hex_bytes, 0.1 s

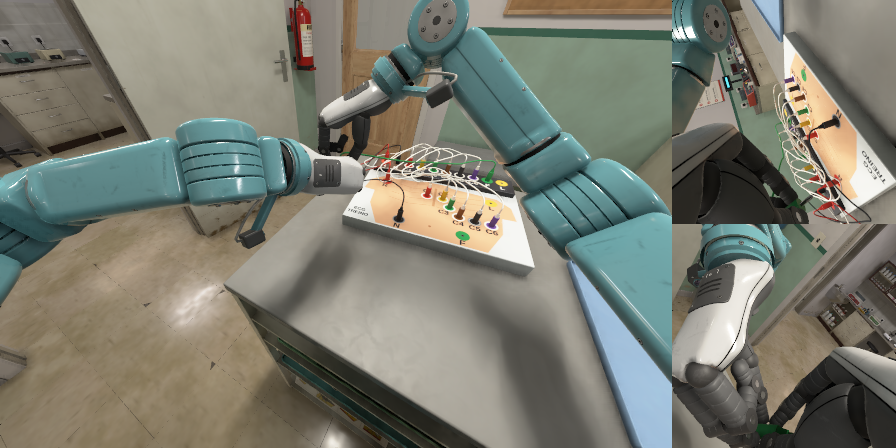R 4 199 365, -10 99 0, -99 -10 6, 0, tips 16 35 124, 17 57 125, 7 44 71. L 2 214 349, 0 50 86, -100 0 0, 0, tips 16 -36 124, 16 -58 125, 7 -45 63. Base. Head 0 43. Camera 390, 0 68 73, 100 0 0

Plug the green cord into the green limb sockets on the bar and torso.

800800800800800800FF58008008008008008008008007F2800800800800800800FFF800800800800800800800800800800800800800800
